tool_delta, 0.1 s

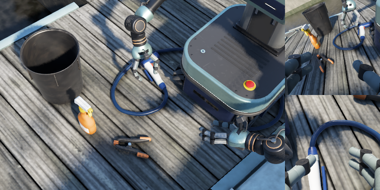R 33 1266 895, 22 88 -43, -92 3 -39, 58, tips 0 -38 146, 12 37 147, -12 37 147. L 251 1118 557, -74 42 53, 67 40 62, 72, tips 0 45 145, 12 -44 146, -12 -43 146. Camera 1388, 1 85 53, 100 -1 0

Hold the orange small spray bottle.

R510553502482498521542t500478500i500522500m500522500 L500500500500500500501t500500500i500500500m500500500
